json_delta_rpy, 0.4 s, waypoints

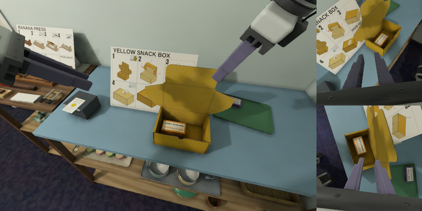R 471 -142 359, 29 24 -92, 81 -58 10, 27. L 430 205 349, 40 -58 -71, -82 -57 0, 26. Base. Head 3 46. Camera 151 4 560, 70 4 -72, 5 -100 0

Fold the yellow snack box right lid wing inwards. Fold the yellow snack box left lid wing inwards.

{"right": {"position": {"x": 0.0, "y": 0.3, "z": 0.0}, "rotation": {"roll": -0.1, "pitch": 0.1, "yaw": 0.0}}, "left": {"position": {"x": -0.2, "y": 0.7, "z": 0.1}, "rotation": {"roll": 0.0, "pitch": -0.1, "yaw": 0.1}}, "base": {"forward": -12.2, "left": 0.1, "turn_left": -8.3}, "head": {"pan": -0.1, "tilt": 0.0}}
